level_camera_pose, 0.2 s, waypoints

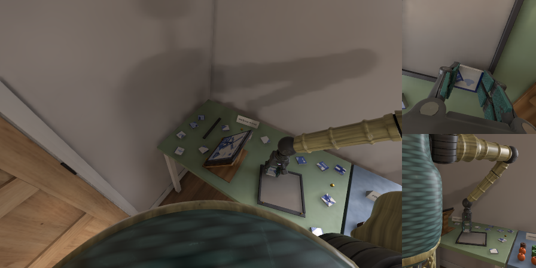R 390 836 430, 1 100 0, -95 1 30, 49. Camera 882, 0 77 64, 100 0 0
R598709357501600500405501530049

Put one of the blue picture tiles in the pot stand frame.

R598711357501600500405501530044
